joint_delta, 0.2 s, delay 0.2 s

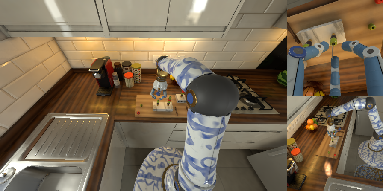R joints -20 18 -2 93 0 69 -36, 490 144 1056, 0 0 -100, 59 81 0, 29, tips 0 -22 147, 20 11 147, -19 11 147. Torso joints 522. Base. Camera 19 164 1547, 68 12 -72, 18 -98 0

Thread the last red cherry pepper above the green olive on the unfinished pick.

R425505531554490443608501t500501500i499500500m501500500 B500500500
